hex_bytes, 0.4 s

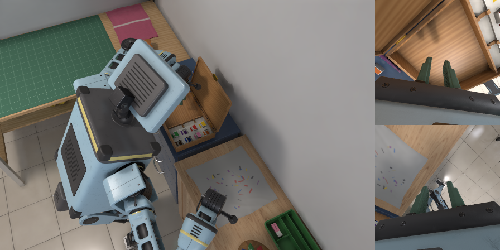R 105 1267 401, 1 100 1, -26 1 -96, 40. L -11 1370 1087, 1 100 0, -41 1 -91, 26. Base. Camera 1445, 1 83 56, 100 -1 0

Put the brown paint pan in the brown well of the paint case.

800800800800800800A2853D6487FD8137F445AC40800800800
